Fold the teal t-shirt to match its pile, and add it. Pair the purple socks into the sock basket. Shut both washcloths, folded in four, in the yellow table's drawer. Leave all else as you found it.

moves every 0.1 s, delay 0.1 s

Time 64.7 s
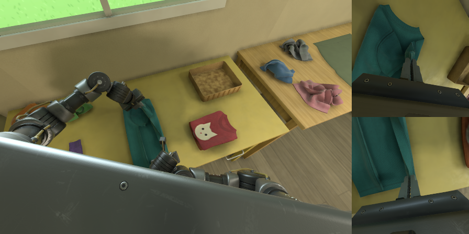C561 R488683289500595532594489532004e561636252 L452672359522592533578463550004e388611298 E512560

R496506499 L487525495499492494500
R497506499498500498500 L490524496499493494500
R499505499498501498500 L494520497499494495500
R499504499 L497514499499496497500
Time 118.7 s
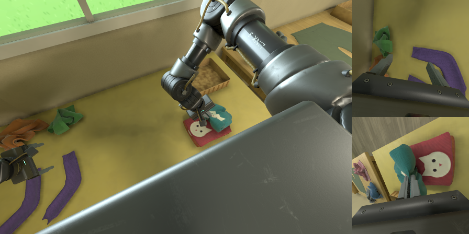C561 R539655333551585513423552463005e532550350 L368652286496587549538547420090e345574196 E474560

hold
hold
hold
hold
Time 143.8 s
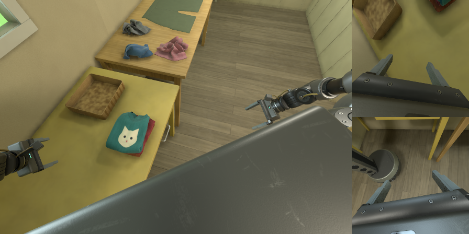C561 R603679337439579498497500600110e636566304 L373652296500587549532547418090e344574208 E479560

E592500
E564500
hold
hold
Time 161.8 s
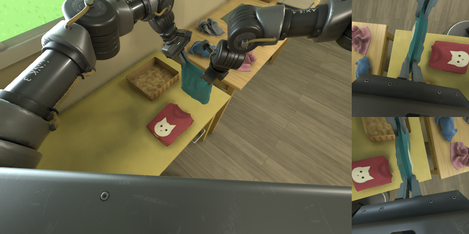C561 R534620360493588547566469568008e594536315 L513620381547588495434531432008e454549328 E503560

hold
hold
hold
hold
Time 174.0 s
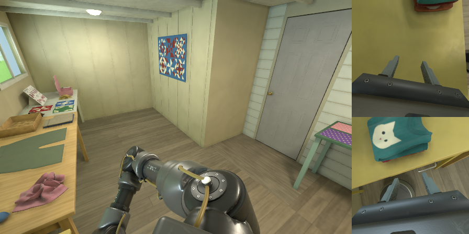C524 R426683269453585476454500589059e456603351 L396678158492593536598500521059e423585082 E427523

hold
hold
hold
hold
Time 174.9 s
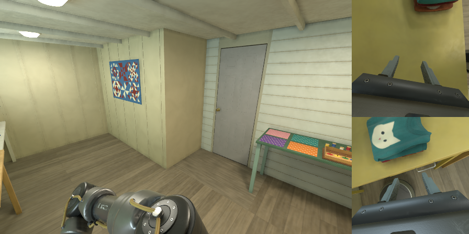C518 R417686254460585466436500577059e429606340 L412681138484593534591500542059e455588070 E414517

R479495533502498498494
R478495537502498498500
R477494538502498498497
R478495537502498498500
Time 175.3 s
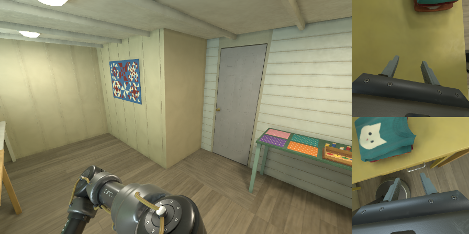C518 R409683267463587467434500575049e433597349 L412681138484593534591500542059e455588070 E414517

R477495537502498498496
R476495537502498498500
R476494537502498498497e508478513
R477494537502497497500e506479510
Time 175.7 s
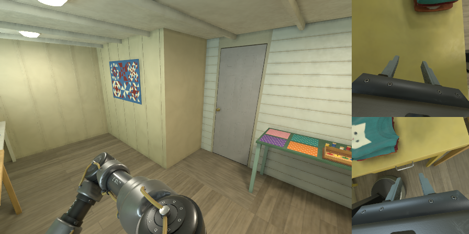C518 R399681283466589468431500573042e438589357 L412681138484593534591500542059e455588070 E414517

R478494535502498498500
R482496529502498498500
R486497521
R492498512
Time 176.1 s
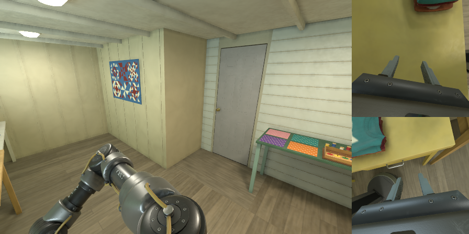C518 R391679295470590469429500570042e441583360 L412681138484593534591500542059e455588069 E414517

hold
hold
hold
L495500508501497501500
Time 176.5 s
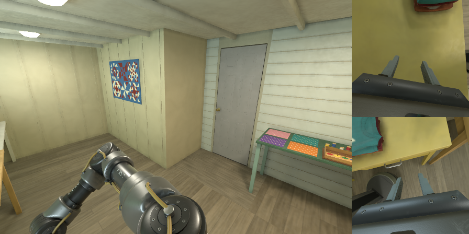C518 R390679298470590470429500570042e441582361 L412681138484593534591500542059e455588070 E414517

L489501518502493501494
L482503529503489502500
L477504537503487503489
L474504541503485503500e471521519
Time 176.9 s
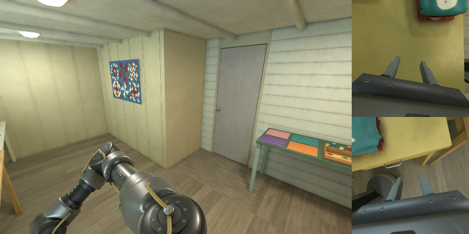C518 R390679298470590470429500571042e441582361 L406682146479591535586501551048e451591072 E414517

L474503541504485503495e470520522
L474503541504485504500e471521525
L475503541504485504496
L474503541504485504500
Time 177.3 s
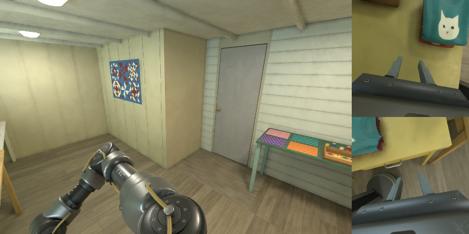C518 R390679298470590470429500571042e441582361 L396684163467588534573501568039e439600081 E414517

L475503538504486503497
L479503532503488503500
L485502524502491502500
L493501513501495501500
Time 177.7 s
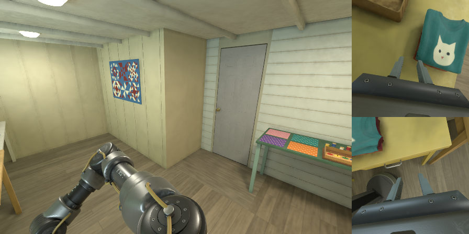C518 R390679297470590470429500571042e442582361 L387685177458585531559500581036e430609093 E414517

hold
hold
hold
hold
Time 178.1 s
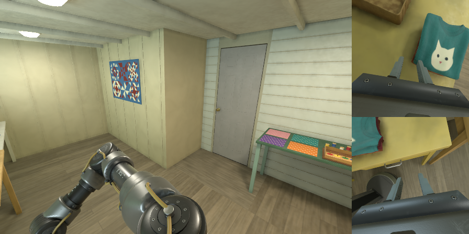C518 R390679298470590470429500570042e441582361 L386685180457585530557500582036e428611096 E414517

Le503504500
Le510514500
Le517523501
Le520526503
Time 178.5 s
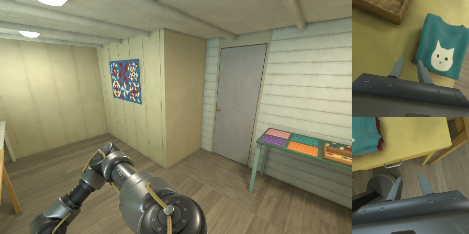C518 R390679297470590470429500571042e442582361 L386685179457585530557500582036e429613096 E414517

L500500500e520527505
Le520528507
Le520528509
Le520528511
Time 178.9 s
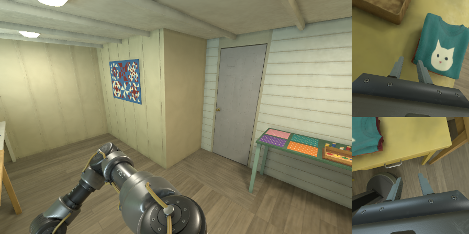C518 R390679298470590470429500570042e441582361 L386685180457585530557500582036e437624098 E414517

Le520528514
Le520528517
Le520528520
Le519528523
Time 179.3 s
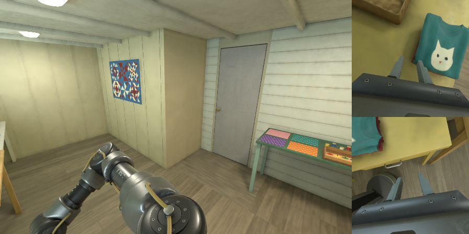C518 R390679298470590470429500571042e441582361 L386685180457585531557500582036e445635103 E414517

Le518528526
Le517526528
Le516525532
Le514523534
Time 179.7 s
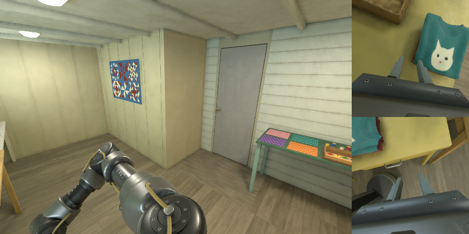C518 R390679297470590470429500570042e441582361 L386685179457585531557500582036e453646113 E414517

Le510516527
hold
hold
hold
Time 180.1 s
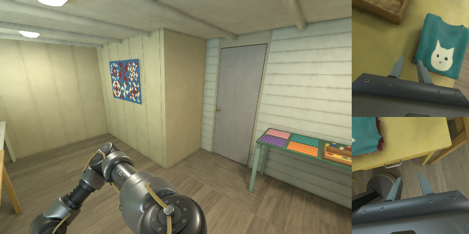C518 R390679297470590470429500571042e441582361 L386685179457585530557500582036e457653122 E414517

hold
hold
B498500502
B491500510
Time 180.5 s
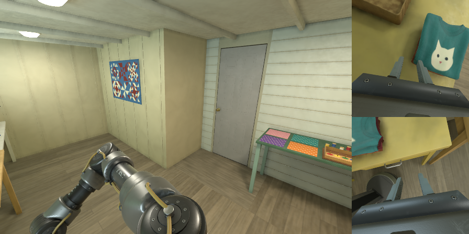C518 R390679298470590470429500571042e441582361 L386685180457585530557500582036e457653123 E414517

B478500524
L502499498 B465499539
R504497497 B453498552
L505497497 B444497563
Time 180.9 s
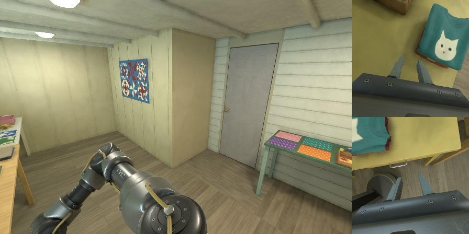C518 R391680297470591469429501571042e444582362 L387686179457585530557500582036e454652123 E414517

B437496569
R501499500 L502499500 B434496572
B432495573
B434496572
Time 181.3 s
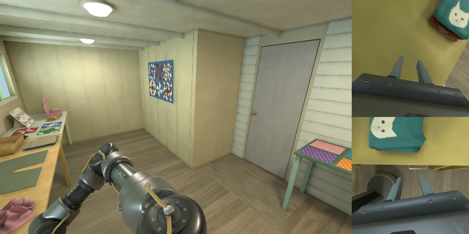C518 R390679297470591470429500570042e441582363 L386685179457585530557500582036e452652124 E414517

B439496567
B446497557
B456498548
R498502502 B468499533
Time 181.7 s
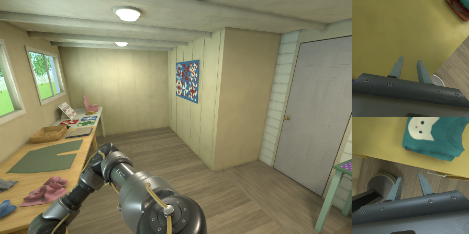C518 R389679297470590470429500570042e440582363 L386685179456585531557500582036e452653124 E414517

R498503503 L497501503 B481499520
B493499509
R498502502 B502499508
R498501501 B507499516
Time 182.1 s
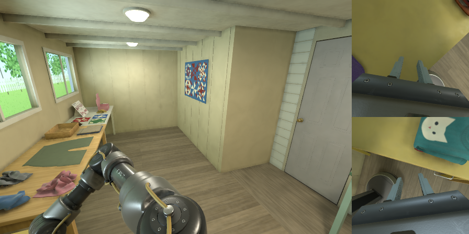C518 R390679297470590470429500571042e440582361 L386685179456585530557500582036e457652123 E414517

B511500528
R499499498 B514500539
L500500498 B517500548
R499500498 B519500556
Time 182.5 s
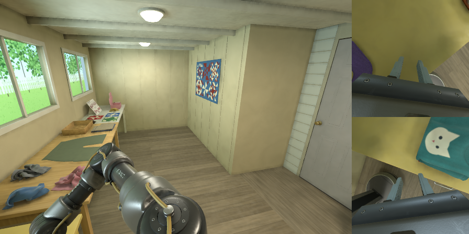C518 R390679297470590470429500571042e444582362 L386685179457585530557500582036e456652123 E414517

L499501499 B522501564
B525501572
R499500499 B527502577
L500500498 B529502582
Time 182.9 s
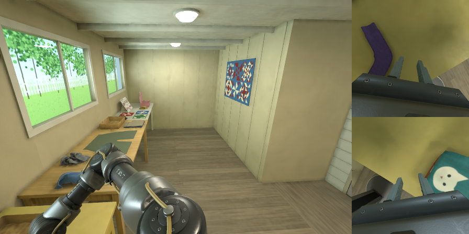C518 R390679297470590470429500570042e446582362 L386685179457585530557500582036e456652123 E414517

R499500498 B531502586
B531502587
B532503590
B531503589
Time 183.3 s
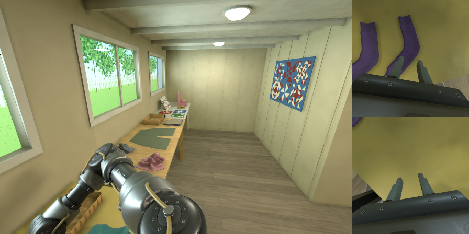C518 R390679297470590470429500570042e447582362 L386685179457585530557500582036e456652123 E414517

B531503587
B530503583
B529502579
B527502573
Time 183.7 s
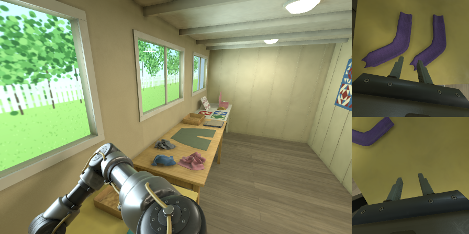C518 R390679297470590470429500570042e447582362 L386685179457585530557500582036e457652123 E414517

B524502568
B522502561
R501499500 B519502551
L501499501 B516501542
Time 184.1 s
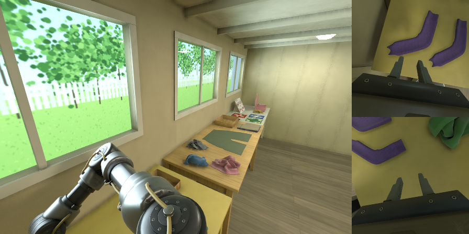C518 R390679297470591470429500570042e445582362 L386685179457585530557500582036e457652123 E414517

B512501532
R502499502 L501499502 B509501523
B505501513
R502500501 L500500501
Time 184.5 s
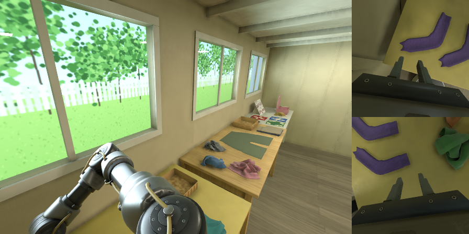C518 R390679297470591470429500571042e443582361 L386685179457585530557500582036e457652123 E414517

hold
hold
hold
hold
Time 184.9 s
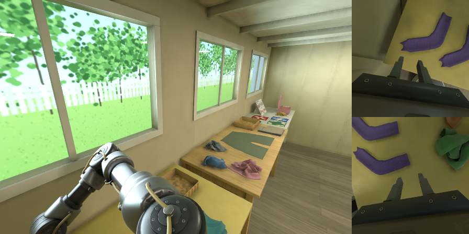C518 R390679297470590470429500571042e441582361 L386685179457585530557500582036e457652122 E414517

B500500500 E501500
E508500
E523500
E544500
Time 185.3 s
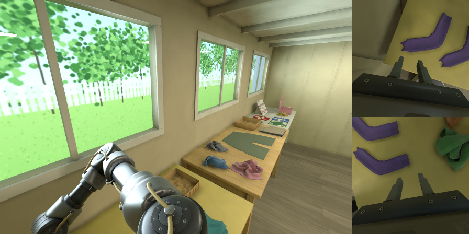C518 R391679299470590470430500571042e443582362 L385685181457585531558500581036e456652123 E415517

E568500
E591500
E614500
E634500
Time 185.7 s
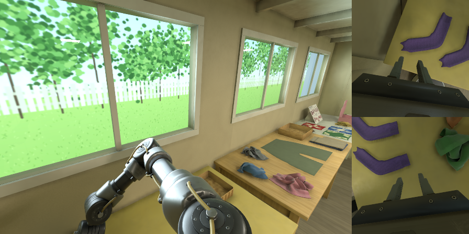C518 R417679325463590480452500588042e484582371 L379685213467585541578500562036e431652138 E431517

E652500
E667500
E678500
E686500
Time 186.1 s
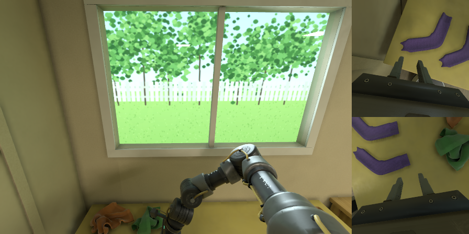C518 R494679353458590506513500599042e575582351 L397685285498585553600500504036e395652194 E467517

E691500
E693500
E692500
E686500
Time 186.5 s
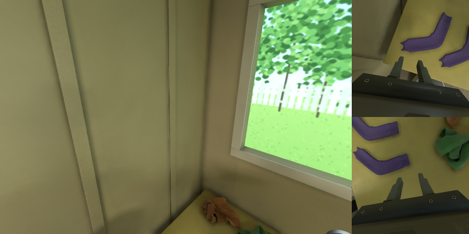C518 R589679317474590534580500560042e645582257 L473685338536585539573500432036e406652275 E512517

E676500
E664500
E649500
E631500
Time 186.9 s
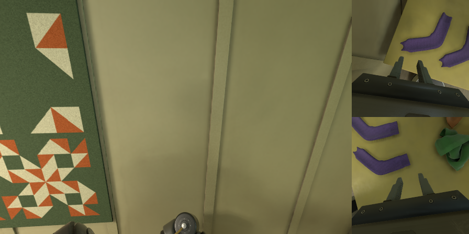C518 R630679232504590542600500491042e631582150 L557685325553585505509500400036e466652323 E554517

E610500
E587500
E563500
E538500
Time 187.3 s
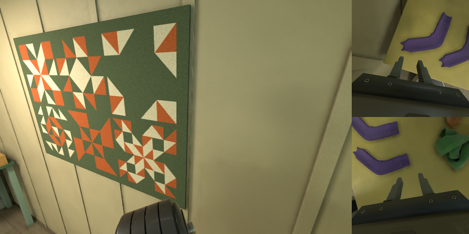C518 R621679172522590537586500448042e586582098 L597685288549585481464500407036e514652326 E580517

hold
hold
hold
hold
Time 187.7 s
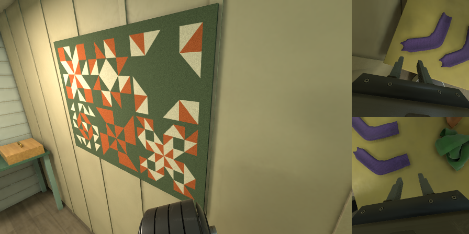C518 R616679161525590534580500440042e574582090 L603685278547585476455500411036e524652324 E586517

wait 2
E499500
E488505
E466515
E436528
E404542
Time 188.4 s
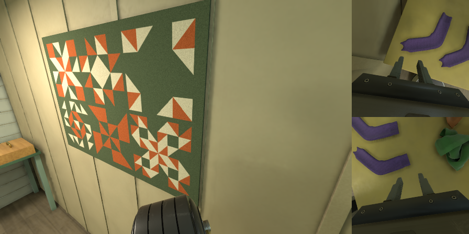C520 R619679169523590536584500446042e582581096 L599684285549585479461500408036e517652326 E582519

E376554
E354564
E338571
E331574
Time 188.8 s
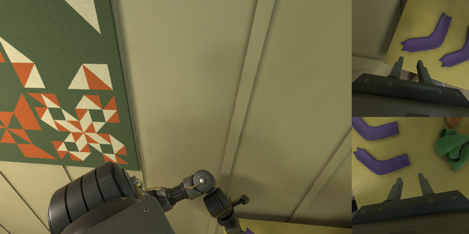C533 R630672233503590543600500493042e632575152 L556678326553585505510500401036e464645322 E553532

E333573
E344568
E363560
E390548
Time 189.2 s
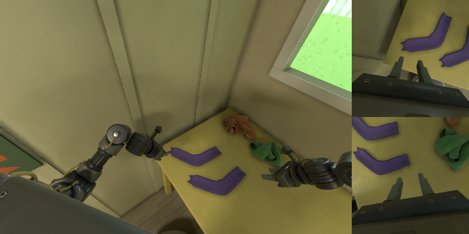C550 R592664316475590535582500558042e646566254 L477669341537585537571500429036e408637280 E514549

E422534
E455520
hold
hold
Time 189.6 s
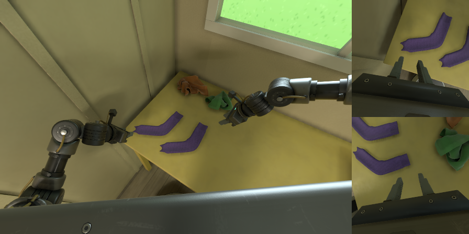C558 R557660343465590525559500581042e628562302 L440666329523585547590500456036e394633250 E495557

hold
hold
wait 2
R492502503 L502502502
R483505506500500500497 L503505506499500500500e498497505
